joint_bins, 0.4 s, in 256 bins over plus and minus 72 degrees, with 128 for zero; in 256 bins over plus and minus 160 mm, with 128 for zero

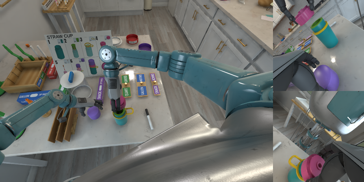R joints 60 20 -72 74 97 -97 -102, 380 -88 1064, 0 0 -100, -90 44 0, 65, tips 15 7 124, 21 87 125, 4 87 126. L joints 58 15 -91 49 111 -45 -75, 469 54 931, 0 0 -100, -1 100 0, 85, tips 15 3 125, 21 -98 126, 4 -97 126. Torso joints 523. Base. Camera 83 -33 1569, 51 -26 -82, -46 -89 0

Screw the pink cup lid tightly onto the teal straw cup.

129 122 119 126 126 123 111 133 128 128 128 128 128 128 128 128 128 131 135 126 142 129 130 167 255 128 129 128 128 128 128 128 128 128 128 128 128 128
